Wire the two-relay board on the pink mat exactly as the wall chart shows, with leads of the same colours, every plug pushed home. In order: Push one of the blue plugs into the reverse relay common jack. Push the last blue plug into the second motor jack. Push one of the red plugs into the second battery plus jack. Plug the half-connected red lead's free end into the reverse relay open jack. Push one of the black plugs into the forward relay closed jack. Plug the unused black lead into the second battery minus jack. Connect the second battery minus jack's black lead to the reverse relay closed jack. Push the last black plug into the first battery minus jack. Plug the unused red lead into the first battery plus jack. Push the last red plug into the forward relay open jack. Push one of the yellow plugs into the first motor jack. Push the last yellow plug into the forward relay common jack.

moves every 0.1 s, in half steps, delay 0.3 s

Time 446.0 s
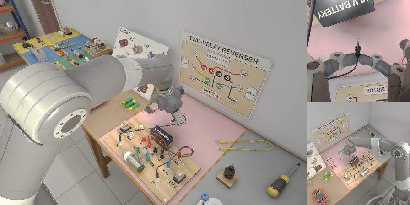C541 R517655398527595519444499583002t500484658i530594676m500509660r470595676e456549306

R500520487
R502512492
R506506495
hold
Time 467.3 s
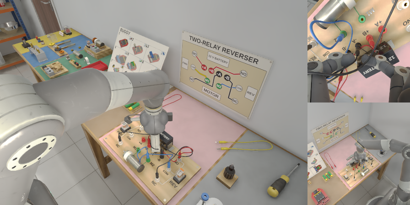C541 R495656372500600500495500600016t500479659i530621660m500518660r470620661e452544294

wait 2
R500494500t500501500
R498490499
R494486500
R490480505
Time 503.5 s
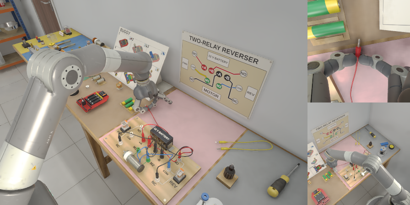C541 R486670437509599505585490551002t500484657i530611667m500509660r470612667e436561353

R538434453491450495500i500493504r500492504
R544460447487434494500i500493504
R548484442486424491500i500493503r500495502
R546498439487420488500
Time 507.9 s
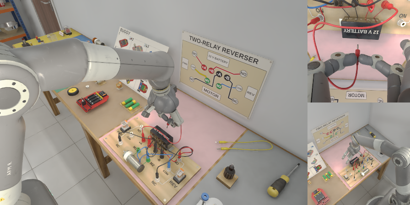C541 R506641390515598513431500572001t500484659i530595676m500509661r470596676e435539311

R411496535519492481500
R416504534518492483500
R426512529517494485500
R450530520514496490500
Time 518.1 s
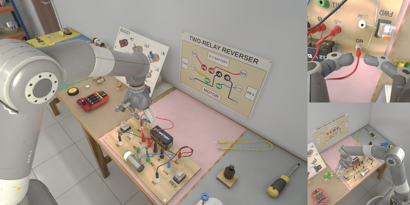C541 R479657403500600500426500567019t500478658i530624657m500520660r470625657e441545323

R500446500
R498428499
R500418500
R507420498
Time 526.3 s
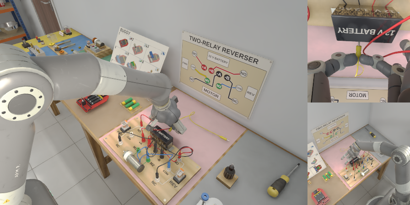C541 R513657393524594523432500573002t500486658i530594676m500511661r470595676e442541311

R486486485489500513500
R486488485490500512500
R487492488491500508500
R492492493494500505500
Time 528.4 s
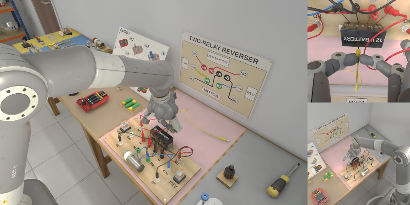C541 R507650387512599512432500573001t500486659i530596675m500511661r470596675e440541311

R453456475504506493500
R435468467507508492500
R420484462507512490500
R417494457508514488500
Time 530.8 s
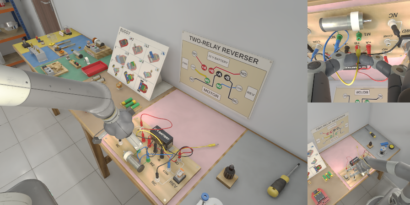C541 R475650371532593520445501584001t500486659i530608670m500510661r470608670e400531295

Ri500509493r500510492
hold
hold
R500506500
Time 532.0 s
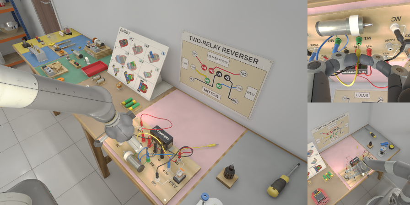C541 R476656372533592519445502584001t500486659i530625657m500510661r470626656e405531297

R501512498
hold
hold
hold
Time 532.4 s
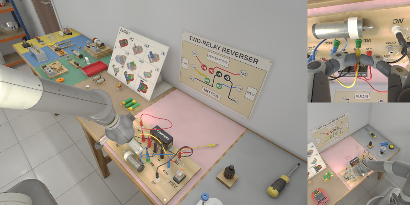C541 R476659372534592519445502584001t500486658i530625657m500511661r470626656e407532298

hold
Rt500494499m500508499r500499501
Rt500493499m500509499
Rt500492499m500510499
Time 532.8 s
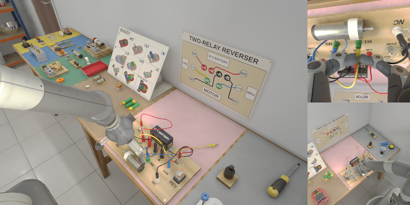C541 R476659372534592520445502584001t500486659i530625657m500511661r470626656e407532298

Rt500496500m500508500
R498498499t500500501
Rm500503501
Rm500501501
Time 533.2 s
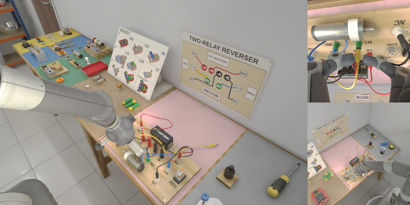C541 R476659372534592519445502584018t500479657i530625657m500520659r470625657e407532298

Rt500501500m500499501
R500498500499500502500
R500496500499500504500m500498501
R504496501493500510500m500498500
R507494504487500521500m500498500
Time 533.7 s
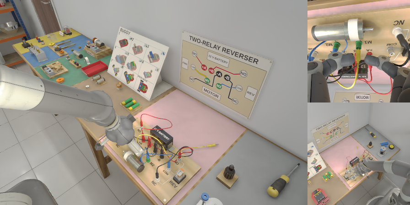C541 R475659372533592519445502584017t500480658i530625657m500521660r470625657e407532298

R509492505482500530500m500498500
R509490505480500536500
R507492504481500534500
R505494504486500525500
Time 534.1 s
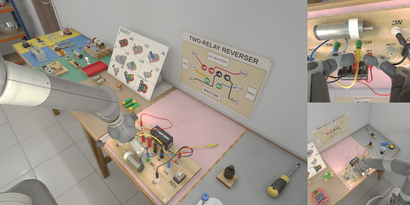C541 R476658372522597513445502584015t500480658i530625657m500519660r470625657e414532301

R504496501491500514500
hold
R500502500499502502500
hold
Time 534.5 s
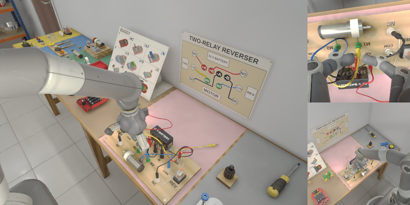C541 R477656372501600501445500583014t500480658i530625657m500518660r470625657e426535305

hold
Rt500504500m500495500
hold
R502500501t500504500m500494500
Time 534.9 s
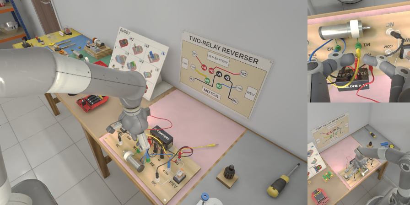C541 R477657372500600500446500584014t500480658i530625657m500518660r470625657e427535305

Rt500504500m500494500
Rt500504500m500494500
Rt500504500m500494500
Rt500504499m500494499
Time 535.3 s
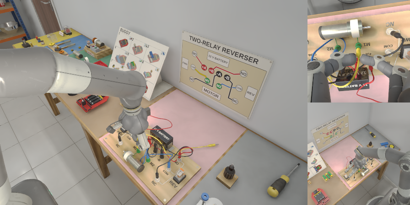C541 R477656372500600500446500584003t500484658i530625657m500511661r470625657e427535305

Rt500502499m500499499
Rt500504498i500499501m500493496r500499501e508502496
Ri500498502r500498502
Ri500497502r500497502
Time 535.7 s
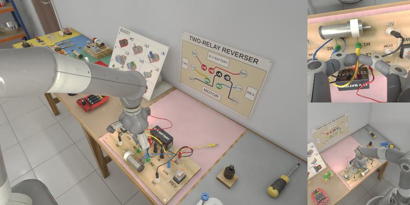C541 R477656372500600500446500584000t500486659i530625657m500509661r470625657e427535305

R499504502t500503498r500497502
R497508501i500498501r500498501
R498516499i500497502r500497502
R499522497
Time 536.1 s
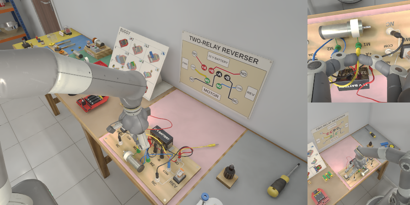C541 R477657373500600500446500584000t500487658i530621660m500508661r470621660e428535305

R501526498i500498502r500498502
R501526498
hold
R499510497
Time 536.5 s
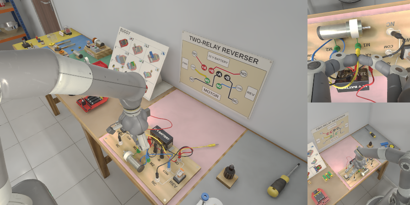C541 R477658373500600500446500584000t500487656i530619662m500508659r470619662e429536305

R499504497t500504499i500498501m500492497r500499501
R498500499
Rt500505498i500498501m500490496r500498502
Rt500504500i500499501m500493498
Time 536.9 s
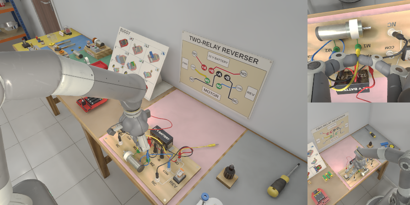C541 R477659373500600500446500584000t500486657i530617663m500508659r470618663e429536305

Ri500501500m500494498r500499500
Rt500504499r500503498
R501502498r500502498
R501500498
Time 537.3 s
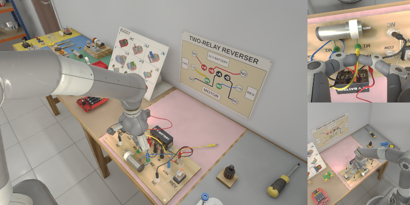C541 R477659373500600500446500584000t500486658i530617663m500508660r470616664e429536305

R500498500r500498501
R500496500i500499501r500498502
R500496500i500498502r500497502
R500496500r500496503
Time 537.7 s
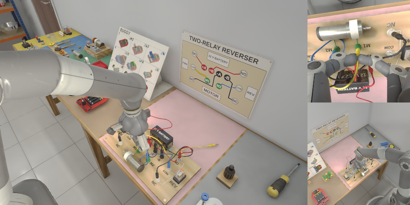C541 R477658373500600500446500584000t500486658i530617663m500508661r470617663e428536305

Ri500499500
Rr500495503
Ri500499500r500495504
Rr500494504
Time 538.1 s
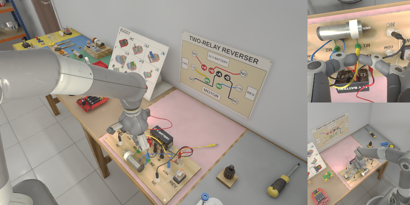C541 R477658373500600500446500584000t500486658i530614666m500508661r470613666e428536305

Ri500502498r500494503
R502496501i500503498r500497502
Rr500496502
R501496498
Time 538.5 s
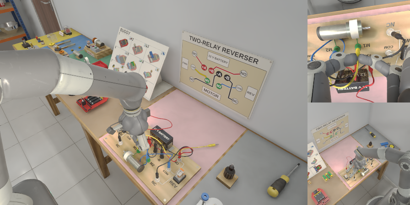C541 R477658373500600500446500584000t500486658i530608670m500508661r470606671e428536305

Rr500498501
R500496500t500503498
Ri500502498r500501499
Rt500501498i500504497m500498497r500505497
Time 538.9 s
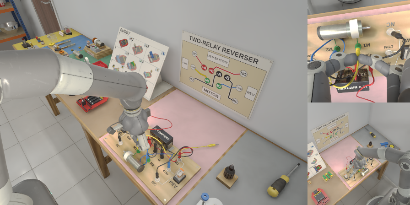C541 R477658372500600500446500584000t500486659i530611668m500508661r470603672e428535305

Rt500494499i500510492m500507498r500513491
Rt500489500i500510492m500514499r500516489
Rt500489500i500507495m500515500r500514490
Rt500492500i500505496r500509493
Ri500505496m500504500r500506495
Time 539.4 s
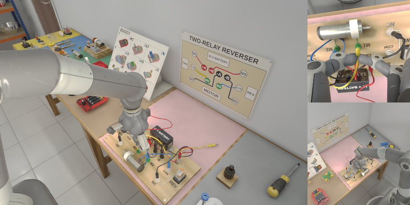C541 R477657373500600500446500584009t500481658i530615665m500514660r470614665e428535305

Ri500506494m500501500
Ri500505495
Ri500504496
Ri500503497
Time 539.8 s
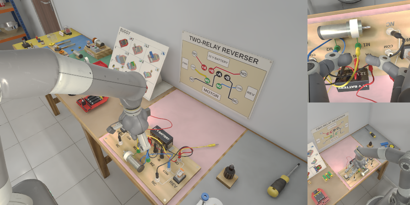C541 R477657373500600500446500584026t500474658i530621660m500524660r470624657e428535305

Ri500503497
R500498500
R500492500i500503497
R500482500i500503497
R500460500i500503497
R500440500
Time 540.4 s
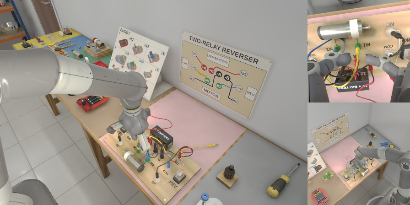C541 R477657373500600500446500584027t500473658i530618663m500524660r470625657e428535305

R502428501500502500500i500505496
R506426500500506500500
R521442500499524502500i500506495
R539464504499544502500i500505496
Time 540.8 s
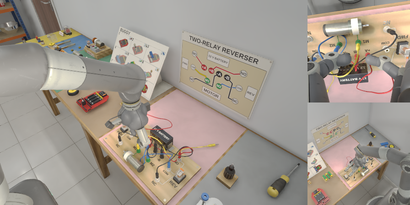C541 R477647372500600500446500584027t500473658i530616665m500524660r470625657e421534302

R557488505499564502500i500505496
R568500505502580501500
R574504504503586499500
R574506504503586499500i500502498
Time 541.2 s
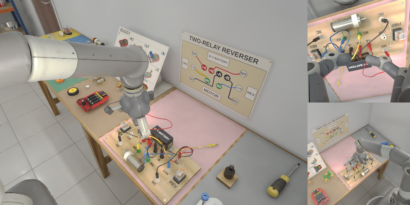C541 R483636373500600501468499595027t500473658i530622659m500524660r470625657e424534303

R573506506503586499500
R573504506503586499500
R573504506503586499500
R572506506503586497500
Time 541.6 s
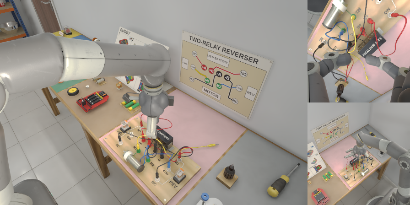C541 R499637374500600502532498595027t500473658i530623659m500524660r470625657e434538307

R572504506501586496500
R571504508501584496500e543526524
R573504508501586496500
R573504506501586496500
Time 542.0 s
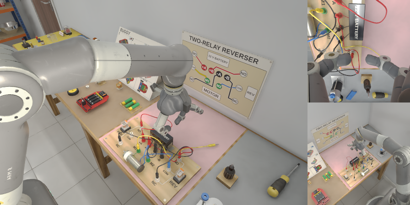C541 R516638375503600502584497554027t500473658i530623659m500524660r470625657e443543313

R571508508501582496500
R569516507499578497500
R565534506499568497500
R559554506499556496500
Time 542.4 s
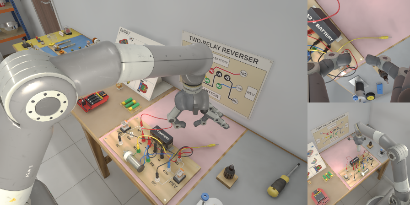C541 R534639377505600499598495483027t500473658i530623659m500524660r470625657e453550320

R551568505501544498500
R547572504501536498500
R537560501501528498500
R523540501501518498500
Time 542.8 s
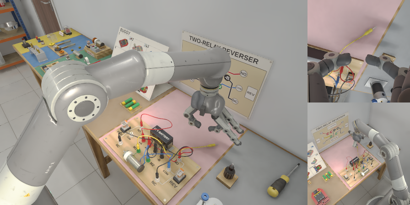C541 R546648378505600496583494445027t500473658i530623659m500524660r470625657e463561328

R510518501501508498500
R504506501501502498500
hold
hold
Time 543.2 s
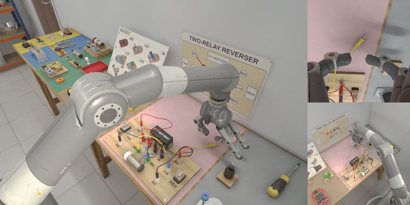C541 R553659379504600495571494430027t500473658i530623659m500524660r470625657e468568331

R498510499499500497500
R498524499499502497500
R498538499497504497500
R501548498497504497500
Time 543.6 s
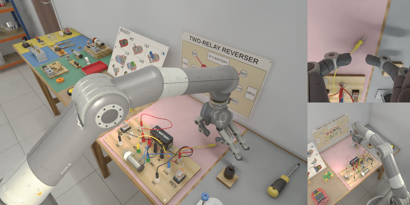C541 R553660379505600495571493430027t500473658i530623659m500524660r470625657e468568331

R500548500
R500538500499500497500
R498524499
R498514499500500500500
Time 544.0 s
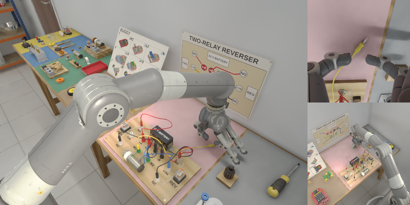C541 R553670379507600493569490429027t500473658i530623659m500524660r470625657e469570333

hold
hold
Rt500504500i500502498m500496500
Rt500505500m500495500
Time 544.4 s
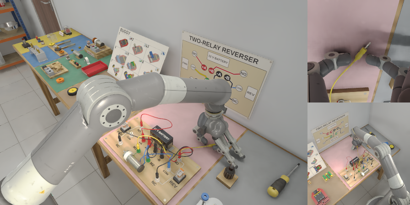C541 R552673379507599493569490429027t500473658i530623659m500524660r470625657e469571334

Rm500495500
Rt500504500m500495500
Rm500495500
Rt500503500m500495500
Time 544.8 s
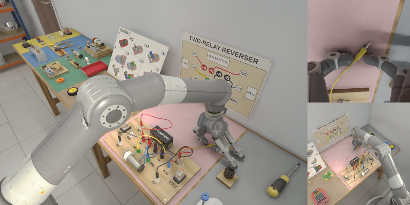C541 R552674379507599493569490429019t500477657i530622659m500519660r470625657e469571334

Rt500503500m500495500
Rt500504500m500495500
Rt500504500m500495500
Rt500499500m500499499
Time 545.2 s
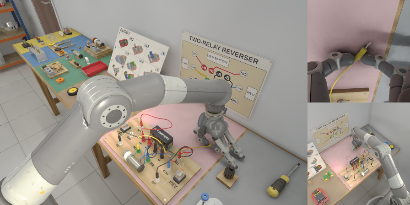C541 R553674379507599493569490429010t500480658i530622659m500514660r470625657e469571334

Rt500500499i500502498m500497498r500498501
Rt500502498i500499501m500495496r500493506
Rt500504498i500494505m500493496r500493506
R500496500i500492507m500495497r500492506
